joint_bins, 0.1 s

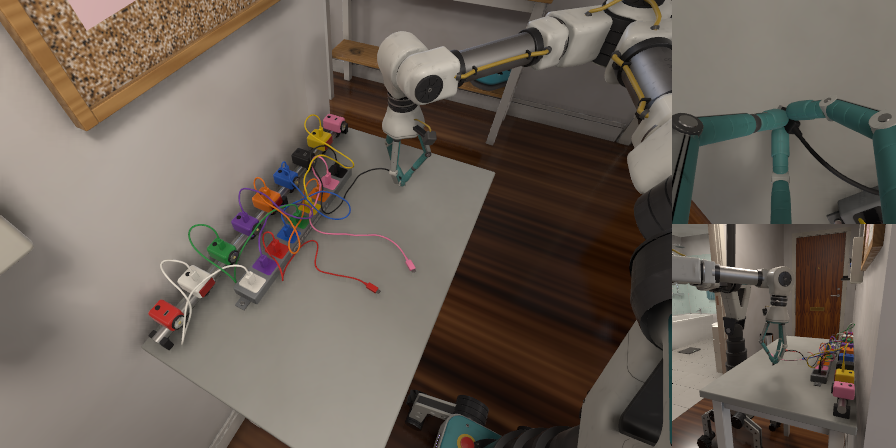R joints 109 78 -107 124 91 -91 16, 454 -409 59, -9 -5 -100, 87 49 -10, 4, tips 0 -3 198, 10 3 198, -11 3 198. Torso joints 279. Base. Camera 277 201 681, 32 -53 -79, -88 -47 -4

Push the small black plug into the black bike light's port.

127 132 129 126 127 135 112 0 128 128 128 128 128 128 128 128 128 128 128 128 128
